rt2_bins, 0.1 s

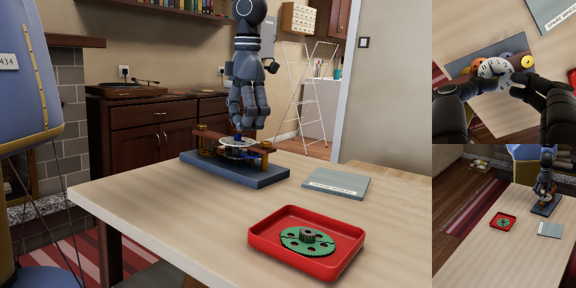R 785 -63 119, 1 1 -100, 50 -87 0, 21, tips 0 -22 156, 15 21 160, -15 21 160. Camera 845 -823 278, -15 95 -26, 98 17 4

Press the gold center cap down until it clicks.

0 128 129 125 128 128 128 218 128 128 128 128 128 128 128 128 128
